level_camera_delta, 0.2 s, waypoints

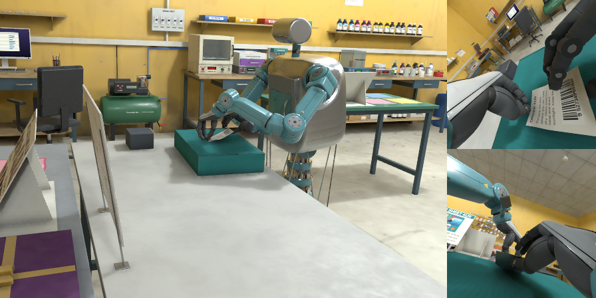R 40 434 1902, -67 39 -63, -55 -84 6, 19, tips 15 28 124, 21 62 126, 4 62 125. L -50 470 1864, -6 100 4, 80 8 -59, 3, tips 16 -38 124, 21 -56 125, 4 -57 125. Base. Camera 568, 1 27 96, 100 -5 0

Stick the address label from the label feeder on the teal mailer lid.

R507495509502500496497t501503499i500501500m500500500 L500503500500500500502t498502501i500499500m500500500
